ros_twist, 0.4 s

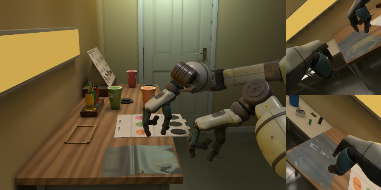R 761 -96 945, 3 0 -100, 97 25 2, 23, tips 21 28 153, 22 88 155, 8 54 93. L 623 122 954, 20 0 -98, -98 -1 -20, 20, tips 21 -30 154, 23 -86 155, 9 -54 93. Base. Camera 802 932 1359, 1 -97 -25, -100 -1 -1

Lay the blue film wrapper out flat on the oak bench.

right_twist: {linear: {x: 0.060, y: 0.036, z: -0.009}, angular: {x: -0.06, y: -0.01, z: 0.83}}
right_gripper: {position: 0.048}
right_thumb: {thumb_x: 0.001, thumb_y: -0.036, thumb_z: 0.000}
right_index: {index_x: -0.001, index_y: 0.035, index_z: 0.000}
right_middle: {middle_x: 0.000, middle_y: 0.000, middle_z: 0.000}
left_twist: {linear: {x: -0.002, y: 0.000, z: -0.001}, angular: {x: 0.02, y: 0.01, z: 0.00}}
left_gripper: {position: 0.020}
left_thumb: {thumb_x: 0.000, thumb_y: 0.000, thumb_z: 0.000}
left_index: {index_x: 0.000, index_y: 0.000, index_z: 0.000}
left_middle: {middle_x: 0.000, middle_y: 0.000, middle_z: 0.000}
cmd_vel: {linear: {x: 0.000, y: 0.000}, angular: {z: 0.000}}
